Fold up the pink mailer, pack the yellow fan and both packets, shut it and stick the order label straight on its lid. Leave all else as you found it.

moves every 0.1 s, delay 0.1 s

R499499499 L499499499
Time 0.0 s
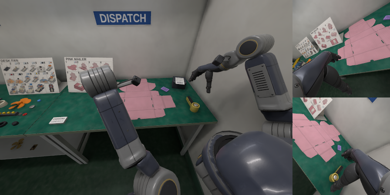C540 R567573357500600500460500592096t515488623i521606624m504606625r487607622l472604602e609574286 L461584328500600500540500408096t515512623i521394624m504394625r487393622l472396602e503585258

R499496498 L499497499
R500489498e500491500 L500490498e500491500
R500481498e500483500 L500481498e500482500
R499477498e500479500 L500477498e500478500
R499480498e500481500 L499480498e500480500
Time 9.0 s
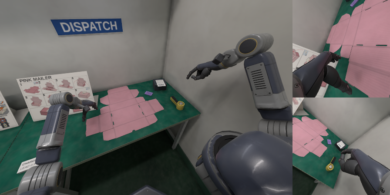C540 R566570362498600506457494590000t533578595i529610621m505540564r490538559l478537554e606577292 L402632358482598496471491405096t515512623i521394624m504394625r487393622l472396602e409609266

R487490532511494504500e478518530
R485493535511494504500e473520532
R483497538511494504500e467523533
R481504540510494505500e461525532
R478513541508495505500e456527529
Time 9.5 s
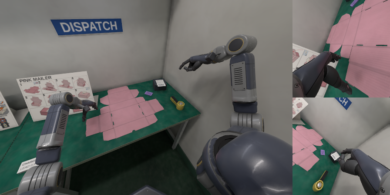C540 R558567382488596524448473581000t533578595i529610621m505540564r490538559l478537554e590588309 L402632358482598496471491405096t515512623i521394624m504394625r487393622l472396602e409609266

R475524540506495504500e452527525
R471534537503495502500e448527521
R466545533501494501500e447526516
R462554528499494499500e448525509
R460561520497494497500e450523504
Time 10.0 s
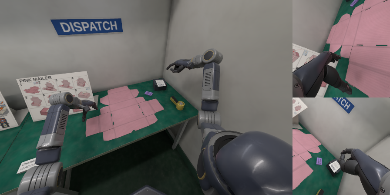C540 R543586403480594528441466573000t533578595i529610621m505540564r490538559l478537554e563602319 L402632358482598496471491405096t515512623i521394624m504394625r487393622l472396602e409609265

R458564512495493496500e453521499
R458565504494492495500e458518495
R460562498495492495500e463516492
R465556493495493495500e468514491
R471548490495493495500e474511492
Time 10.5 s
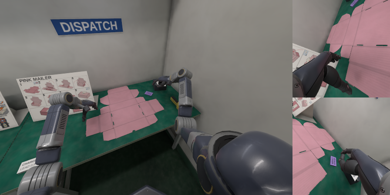C540 R521621407484598515429478567000t533578595i529610621m505540564r490538559l478537554e542612316 L402632358482598496471491405096t515512623i521394624m504394625r487393622l472396602e409609265

R477537490496494496500e481508493
R483526491498496497500e487505495
R491514494499498498500e493502497
R497505497
hold
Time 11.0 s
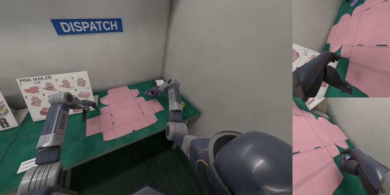C540 R512637403489599509423486562000t533578595i529610621m505540564r490538559l478537554e536615313 L402632358482598496471491405096t515512623i521394624m504394625r487393622l472396602e409609265

hold
R500498499
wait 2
R500498498
hold
R500498498
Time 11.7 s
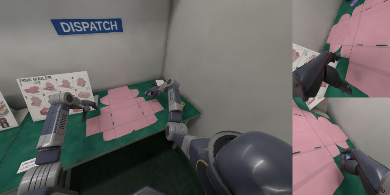C540 R512636403489599509423486562000t533578595i529610621m505540564r490538559l478537554e536615313 L402632358482598496471491405096t515512623i521394624m504394625r487393622l472396602e409609265

hold
hold
hold
hold
Re493497502
Re488496502
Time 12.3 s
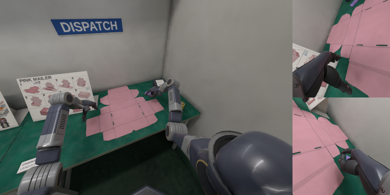C540 R512636403489599509423486562000t533578595i529610621m505540564r490538559l478537554e534615313 L402632358482598496471491405096t515512623i521394624m504394625r487393622l472396602e409609265

R500502498 L500502498
R501517496 L501517495
R503532493 L502532493
R502531494 L502531494
R501521496 L501521496
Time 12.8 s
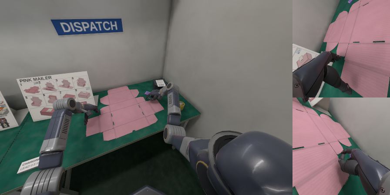C540 R512647401489599509423486562000t533578595i529610621m505540564r490538559l478537554e533619309 L403642356482598496471491405096t515512623i521394624m504394625r487393622l472396602e411614262

R504510489 L504510490
R508503480 L508504481
R510502476 L510503476
R511501475i501495502 L511503475
R511501475i501494502 L511503475m502504501
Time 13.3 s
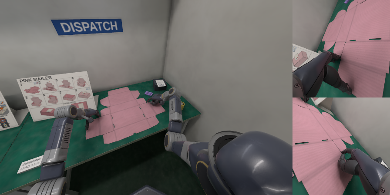C540 R516649393488599510423485562000t533578595i528614620m505540564r490538559l478537554e534625302 L406644348482598498472493404096t515512623i520393624m503391624r487393622l472396602e414621254

R511501475i501493503 L510502475
R511501475499500499500i501493503 L510502475i501502501m502505501
R511501475i500492503 L511503476
R510501475i500492503 L511503476498501500500m501505502
R510501474 L511503475i501502501
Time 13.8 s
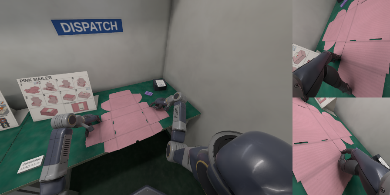C540 R522649381489599510424485563000t533578595i529612621m505540564r490538559l478537554e535631293 L411644336482598499471493404096t515512623i521393624m504392625r487393622l472396602e417628246

R510502474i500492503 L510502475
R511502475 L510503475497501499500i501502501m502506501
R511502475498500499500i501492502 L511503476
R511502475 L511503476
R511502474i501491503 L511503475
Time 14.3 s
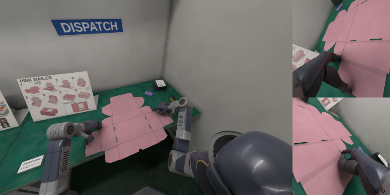C540 R527649368488599510424485563000t533578595i529611621m505540564r490538559l478537554e537635283 L417644324483598499471494405096t515512623i521394624m504394625r487393622l472396602e422633237

R511502475499500499500 L510503476
R508502479 L508503480m502504501
R506500485i500491503 L506501485
R503490493 L503492492
R500480497499499499500 L500481500498502500500
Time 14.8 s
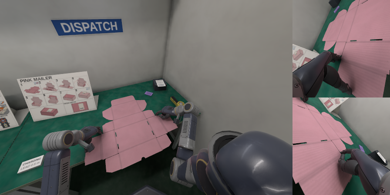C540 R531647360489599509424485563000t533578595i529605623m505540564r490538559l478537554e537637278 L420643316483598497471492405096t515512623i522395625m505397626r487393622l472396602e426635232

R496480489501498502500i500499500 L494478506500504499500i499500500m499499500
R492488476503496504500i500506498 L489483508500507497500i499499500m498497499
R489497464504495506500i500507498 L483488509501510495500m498496499
R488502458504494508500 L480492511502513494500e478488511
R488504455505493509500 L479494513503514494500m500499500
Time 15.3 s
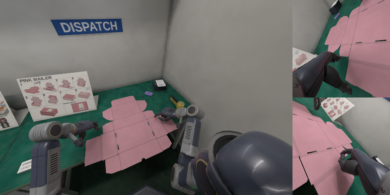C540 R526642346480597514421476557000t533578595i529609622m505540564r490538559l478537554e538639266 L414635321489599501456496410096t515512623i521396625m504394625r487393622l472396602e416630240

R487505455505493509500 L479495514503514494500i500498499
R487505456505493509500 L480495514503514494500
R487505456505493509500 L480495514502514494500
R487505456504494508500e506487445 L481495514502514494500
R487505456504494508500 L481494515503513494500
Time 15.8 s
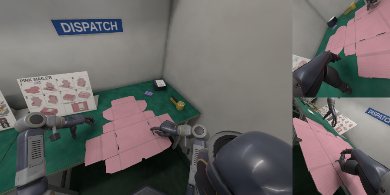C540 R518645322463591519420458544000t533578595i529609622m505540564r490538559l478537554e540635236 L403632330502600506433506426096t515512623i521398626m504394625r487393622l472396602e406621248

R486504456505493509500 L482495516503513494500
R487504459505494509500e509475453 L483495515503513494500
R492503475503496505500e511483471 L490497509502508496500
R498501491
hold
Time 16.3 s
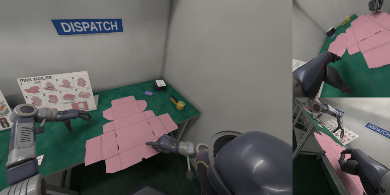C540 R512646307452585522422447534000t533578595i529609622m505540564r490538559l478537554e543626217 L397630336512599509422514439096t515512623i521398626m504394625r487393622l472396602e401611256

hold
hold
hold
R501501500
R501502500
hold
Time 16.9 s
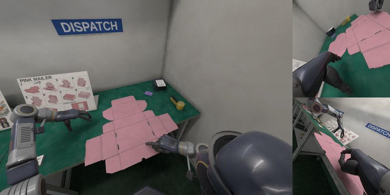C540 R512646307452585521422447534000t533578595i529609622m505540564r490538559l478537554e543626217 L397630336511599509423514438096t515512623i521398626m504394625r487393622l472396602e401611256

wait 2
Lt505497501i501494498m500499500
Lt533476502i502483493m500491499r500497499
Lt557446489i503474486m500478494r499488496l498496497
Lt554420469i504469479m500468488r497475488l494493495
Lt517411453i504473477m500469484r496472484l491487489
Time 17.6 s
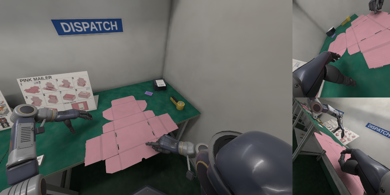C540 R512646307452585521422447534000t533578595i529609622m505540564r490538559l478537554e543626217 L397630336511599509423514438085t561479621i523380617m504379623r487385619l471395602e401611256

Lt487433461i503480482m500476483r497480486l490484486
Li502491490r498490491l493489489
Lt489488492i501496495m501492493r499494493l496494493
Lt492495498r499494493l499497496
R500507499 L502508501502500499500l499495494
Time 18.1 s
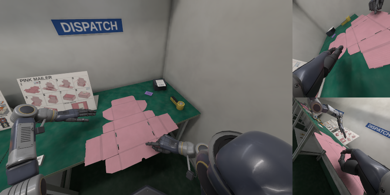C540 R512646307452585521422447534000t533578595i529609622m505540564r490538559l478537554e543626217 L397630336511599509423514438032t560399575i527357598m504347602r483359601l461382591e401611256

R498519498500501500500 L503525503504501495500m500500499
R497523497 L504537505506501492500m500501500l499496495
R499518499 L504540507507500492500
R500514500 L505539507507500492500t501500500
R500512500 L506539507507501492500
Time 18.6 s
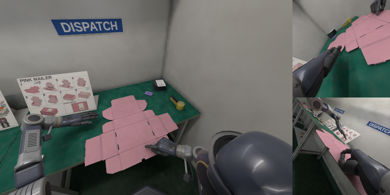C540 R511655307452585522422447535000t533578594i529609622m505540564r490538559l478537554e543625215 L399646339523596517425528441029t556396575i527357597m505347602r483355597l461379588e405616254

R501509500 L504529505505500494500
R501505500 L502513502t497499500
L501502500501500500500
R500500499i499499500
Lt499500500
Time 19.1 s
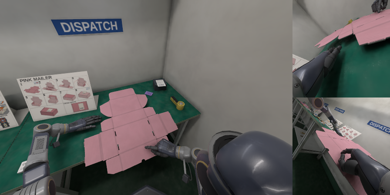C540 R511658307452585522423447535000t533578594i529611621m505540564r490538559l478537554e543625216 L400656342529593523427537443029t555396575i527357597m505347602r483355597l461379588e406616255

Ri499498500 L504499504t501500500
L510499512
L514499518
Ri500497501 L515499520
L516497519
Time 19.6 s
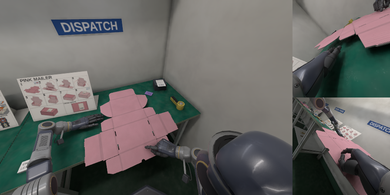C540 R511658307452585522423447535000t533578594i528611620m505540564r490538559l478537554e543625216 L405657347530593522427537443029t555396575i527357597m505347602r483355597l461379588e407614260

L518494516
R501496499i500496502 L515494511t501500500
R501490499 L508497505
R500483499499501499500i500496502 Lm500500501
R499479501499502498500i500501500 L500499499
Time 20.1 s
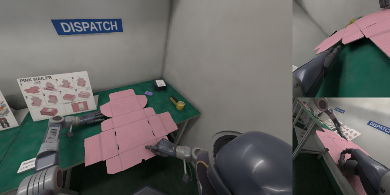C540 R511655307452585522422447535000t533578594i529607622m505540564r490538559l478537554e543625215 L411655354529593522427537443030t557397574i527357597m505347602r483355597l461379588e409612263

R497476506497504494500i500503499 Lm499500500
R493473512495507490500 Lm500499499
R489476518494510489500 Lt499500500
R487483524493510488500 Lm500499499
R486491527492510488500
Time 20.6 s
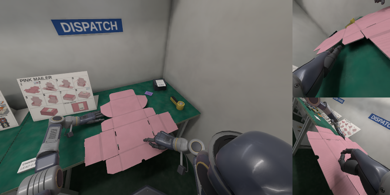C540 R508644313468593519421463548000t533578594i529610621m505540564r490538559l478537554e545630223 L411655354529593523427537443030t556396574i527357597m504346602r483355597l461379588e409612263

R486496526493510489500
R490504519495508492500 Lm500500499
R496514510
R499519502 Ll500501500
R500517499
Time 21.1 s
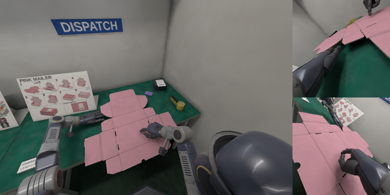C540 R503646323484598512423480561000t533578594i529610621m505540564r490538559l478537554e546635234 L411655353529593523427537443029t555396574i527357597m504347602r483355597l461379587e410612262

R501513499 Lm500501500
R501515499 Lm500500501l499496495
R501515499i500497501 Lm500499499
Ll499496495
R500510499i500495502 Li500499498
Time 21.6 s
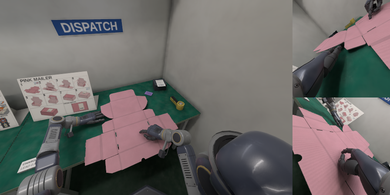C540 R503650324481597515424475560000t533578594i529615619m505540564r490538559l478537554e547633232 L411655354529593523426537443029t555396574i527358599m504347602r483355597l461380588e409612264

Ri500492504 Li500498498m500500501
Ri500492504
Ri500491504 Li500498497m500500501
Li500498497m500500499
Ri500491504 L499489502501501499500i501496495m500500499
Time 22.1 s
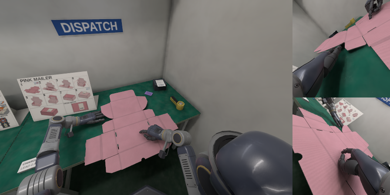C540 R503650324480597516424475560000t533578594i529614620m505540564r490538559l478537554e547633232 L411655354529593523426537443029t555396574i527358598m504346602r483355597l461380588e409612264

Ri500490504 L498472506500503499500i500497497
Ri500489504 L498460505500505500500m500501500
L498456499500506500500i500498497m500501500
Ri500488504 L499459490500506499500m500497496
Ri500487505 L501463481500506499500i501496495e492501492
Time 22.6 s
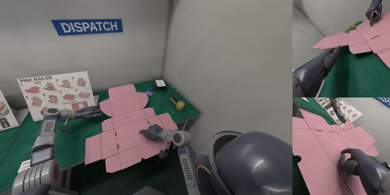C540 R503650324479596516425474560000t533578594i529613620m505540564r490538559l478537554e547633232 L410638355531593521422537449027t555396574i526357598m504352608r483355597l461380588e406606267

L505469474500506499500i501498496
Ri499487505 L507473470500506499500i502498496
Ri499487505 L510478467500506499500i502499497
L512482464500505500500i502498497
Ri500486504 L514487462i503497496
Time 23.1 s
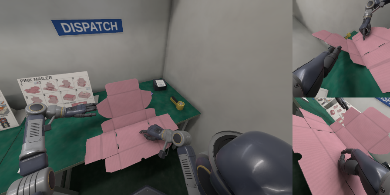C540 R503650324480597516425474560000t533578594i529612621m505540564r490538559l478537554e547633231 L413623339533593518418537457028t555396574i526357596m504350606r483355597l461379588e405614258

Ri500485504 L516492461i503496496
L517498460500501499500
L517503459e505521468
Ri500485504 L516508460i503501501e501518462
L516512461i503502502e509519465
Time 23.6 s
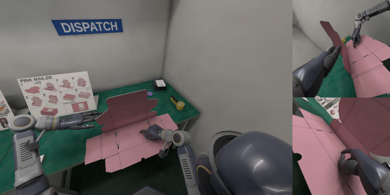C540 R503650324480597516425474560000t533578594i529612621m505540564r490538559l478537554e547633232 L421622317533593517417537458030t555396574i526353592m504350606r483355597l461379588e409626242

L516517463
Ri499484505 L515522465i502501501
L511519474i502501502
L506509488
Ri500483505 Li501502502
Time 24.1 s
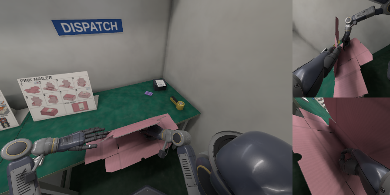C540 R503650324480597516425474560000t533578594i529612620m505540564r490538559l478537554e547633232 L428631301533593518417538458029t555396574i528355595m504350606r483355597l460379588e420634230

Li501502503
Ri500482506
Li500502502
Li500501501
hold
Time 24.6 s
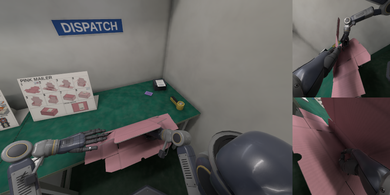C540 R502650324480597516425474560000t533578594i529611621m505540564r490538559l478537554e547633232 L428631300534593517417538459028t555396574i528357597m504350606r483355597l460379588e420634230

Li500501501
Li499501501
hold
Li499501501
hold
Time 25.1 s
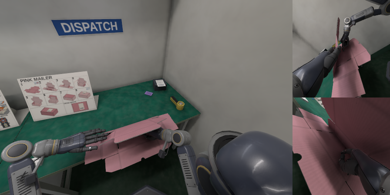C540 R502650324480597516425474560000t533578594i529611621m505540564r490538559l478537554e547633232 L428631300534593517417538459028t555396574i526357597m504350606r483355597l460379588e420634230

hold
Ri499483504 Ll500501500
Li501501501m500501500
Ri499482504 Lm500497496
Ri499481504 Lm500496495l499496495
Ri499481505
hold
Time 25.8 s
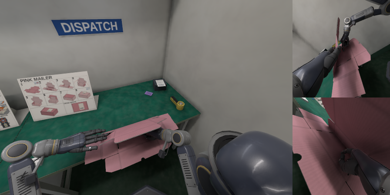C540 R502650324480597516425474560000t533578594i529610621m505540564r490538559l478537554e547633232 L428631300534593517417538458028t555396574i527357597m504350607r483355597l461381590e420634230

Ri499481505
Lm500501500
Lm500497496
hold
Li501501500
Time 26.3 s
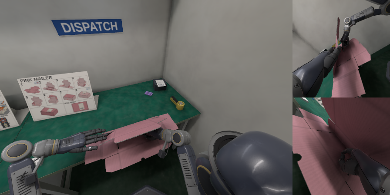C540 R502650324480597516425474560000t533578594i529610621m505540564r490538559l478537554e547633232 L428631300534593517417538458028t555396574i527357597m504351607r483355597l460379588e420634230

hold
Li501501501
Ri499480506 Li501499500
hold
Li500501502
Li500501501
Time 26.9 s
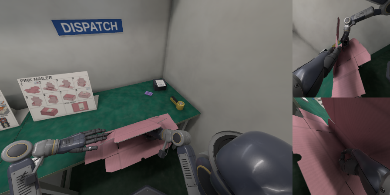C540 R502650324480597516425474560000t533578594i529610622m505540564r490538559l478537554e547633232 L428631300534593517417538458028t555396574i527356597m504350606r483355597l460379588e420634230

hold
Li501500500
Ri500481505 Li501501501
Li501501501
Ll500501500
hold
Ri499481504
L496493510l499496495
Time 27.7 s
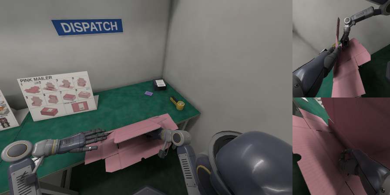C540 R502650324479597516425474560000t533578594i529610622m505540564r490538559l478537554e547633232 L428631300534593517417538458028t555396574i527357597m504350606r483355597l461382591e420634230

L489481528
L484475542
L481478548
L480486550500500500500
L480494552
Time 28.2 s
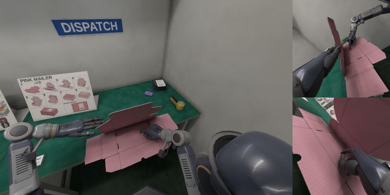C540 R502650324480597516425474560000t533578594i529610621m505540564r490538559l478537554e547633232 L421621319534593516417538459028t555396574i527357597m504350606r483355597l460379588e406622247

R504504495498498496500 L478502547i499500500
R507490492500497499500 L475508536501498501500
R510483486502495503500 L468509516501496501500
R512487480504493507500i499489503 L460506491501496501500
R512495476506492509500i500510498 L468505469501494500500
